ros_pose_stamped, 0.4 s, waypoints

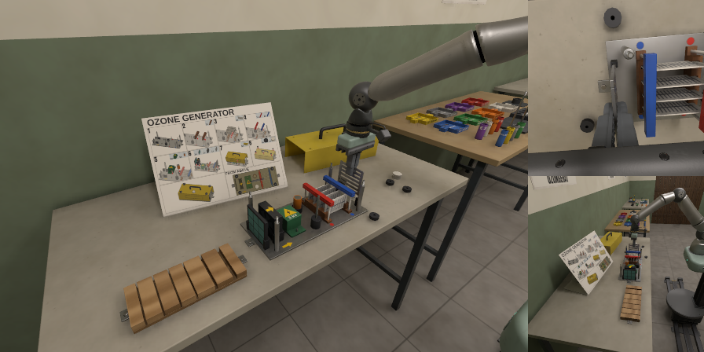R 598 116 111, 0 0 -100, -2 100 0, 3. Base. Camera 126 709 511, 74 -44 -51, -52 -85 -1
pose: {position: {x: 0.5980, y: 0.1161, z: 0.1107}, orientation: {x: 0.010, y: -1.000, z: -0.002, w: 0.002}}
gripper: {position: 0.0031}
base: {forward: 0.0000, left: 0.0000, turn_left: 0.000}

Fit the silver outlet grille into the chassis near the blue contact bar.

pose: {position: {x: 0.5979, y: 0.1165, z: 0.1079}, orientation: {x: 0.009, y: -1.000, z: -0.001, w: 0.001}}
gripper: {position: 0.0000}
base: {forward: 0.0000, left: 0.0001, turn_left: 0.000}
